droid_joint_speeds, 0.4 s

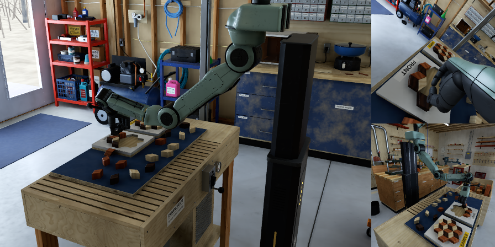R joints 0 41 61 -37 -99 83, 741 -120 88, 2 1 -100, 0 -100 -1, 0, tips 22 44 129, 25 66 131, 8 52 89, -13 48 80. Torso joints 750. Base. Camera -304 1361 827, 39 -85 -36, -91 -41 0

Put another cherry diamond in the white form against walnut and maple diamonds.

[-0.01, -0.07, 0.13, 0.01, 0.04, -0.15, 0.95, 0.000, -0.024, 0.000, -0.005, 0.031, 0.000, 0.000, 0.000, 0.000, 0.000, 0.000, 0.000, 0.000, 0.000, 0.000, 0.000]
